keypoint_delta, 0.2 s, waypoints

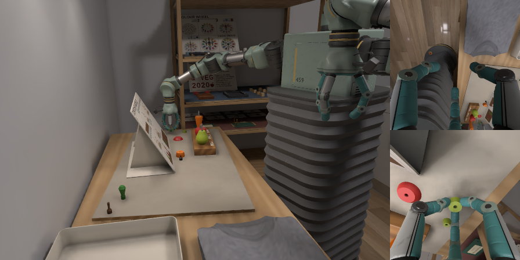R -149 461 1488, 0 100 0, -6 0 100, 22, tips 0 -18 145, 17 10 146, -16 9 145. L 328 165 633, 0 100 0, -77 0 -64, 66, tips 0 41 146, 36 -21 146, -35 -20 146. Base. Camera 1306, -1 30 95, 100 3 0

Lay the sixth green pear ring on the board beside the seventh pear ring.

R500517500499499516501499486t500520489i475485483m525485483 L500500500497500497504500503t500500500i500500500m500500500 B500500500
